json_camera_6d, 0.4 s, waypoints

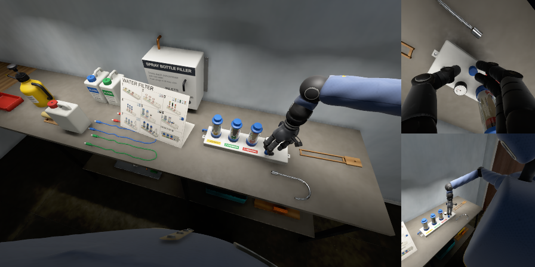R 371 77 859, -2 62 79, -96 21 -19, 31, tips 0 -28 176, 15 26 178, -15 26 178. Base. Camera 831, 0 -61 -80
{"arm": {"position": [0.371, 0.077, 0.859], "rotation": [0.282, 0.758, -0.589, -0.959, 0.211, -0.188], "gripper": 0.031, "thumb": [0.000, -0.028, 0.176], "index": [0.015, 0.026, 0.178], "middle": [-0.015, 0.026, 0.178]}, "base": [0.000, 0.000, 0.000]}

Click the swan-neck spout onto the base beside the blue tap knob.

{"arm": {"position": [0.375, 0.078, 0.856], "rotation": [0.282, 0.755, -0.592, -0.959, 0.210, -0.189], "gripper": 0.031, "thumb": [0.000, -0.027, 0.176], "index": [0.015, 0.026, 0.178], "middle": [-0.015, 0.026, 0.178]}, "base": [0.000, 0.000, 0.000]}
